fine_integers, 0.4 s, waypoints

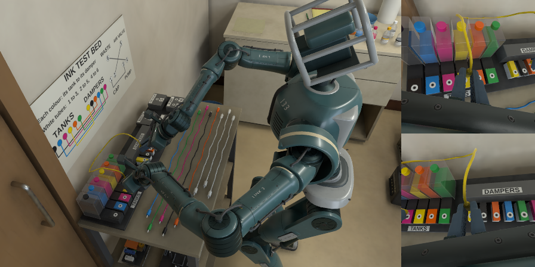R 598 131 112, 71 12 -70, 18 -98 1, 10. L 595 280 104, 67 -24 -70, -34 -94 0, 10. Base. Camera 142 836 986, 22 -67 -71, -96 -28 -3
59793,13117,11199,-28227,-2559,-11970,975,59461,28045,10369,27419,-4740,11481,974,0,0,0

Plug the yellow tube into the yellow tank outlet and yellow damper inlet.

59449,13106,8415,-28210,-2536,-11995,30,59242,27934,8257,27401,-4743,11496,17,-11,13,-1
